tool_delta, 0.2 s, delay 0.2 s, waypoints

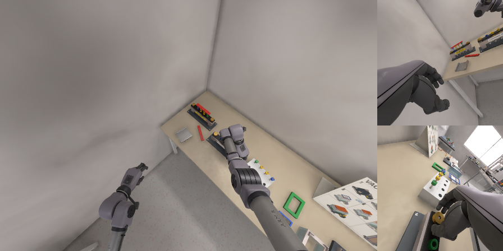R 352 861 241, 0 100 0, 56 0 -83, 35, tips 15 22 124, 23 72 125, 5 72 125, -11 40 65, -27 38 59. L -255 760 99, 9 94 33, -24 34 -91, 38, tips 15 -20 125, 23 -73 125, 5 -73 125, -11 -40 66, -27 -37 59. Base. Head 0 62. Camera 968, 0 88 47, 100 0 0

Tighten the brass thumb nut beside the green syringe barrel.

R500500500500500465499t500500500i500499500r500500501l500500500 L500500500500500501501t500500500i500500500m500499500r500500500l500500500 B500500500
